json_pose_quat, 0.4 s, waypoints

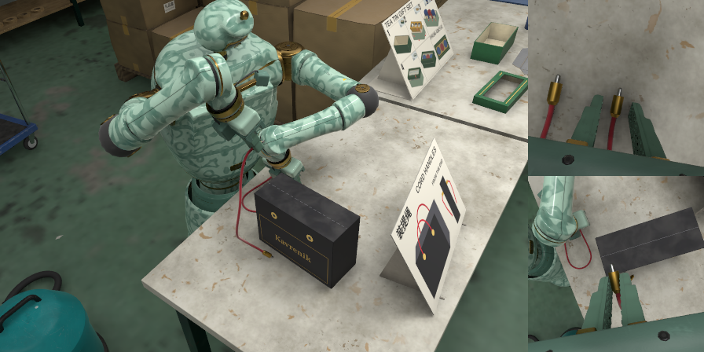R 561 -133 343, -6 41 -91, 99 17 1, 11. L 395 65 15, -11 36 -93, 96 29 0, 32. Base. Camera 1243 -482 913, -67 36 -65, 52 85 -7
{"right": {"position": [0.561, -0.133, 0.343], "rotation": [0.158, -0.629, -0.749, -0.138], "gripper": 0.011}, "left": {"position": [0.395, 0.065, 0.015], "rotation": [0.155, -0.585, -0.787, -0.115], "gripper": 0.032}, "base": [0.000, 0.000, 0.000]}

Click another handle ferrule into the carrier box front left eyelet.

{"right": {"position": [0.565, -0.160, 0.343], "gripper": 0.000}, "left": {"position": [0.396, 0.064, 0.013], "rotation": [0.154, -0.586, -0.788, -0.114], "gripper": 0.000}}
